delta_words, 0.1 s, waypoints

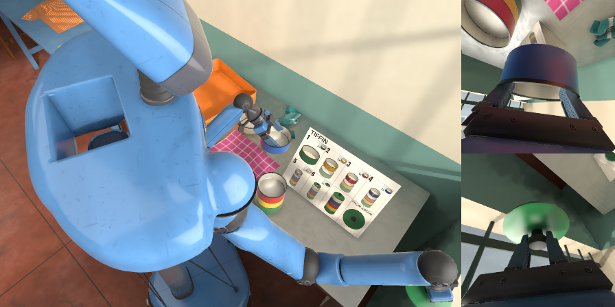R 556 920 195, 44 90 -1, 2 0 100, 32. L 189 1010 802, 65 74 -15, 23 -1 97, 87. Base. Camera 1298, 0 81 58, 100 1 0

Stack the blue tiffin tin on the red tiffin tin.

R right 1 away 1 tipaway 0 close 32 L left 7 down 15 near 67 ccw 1 open 6 B500500500
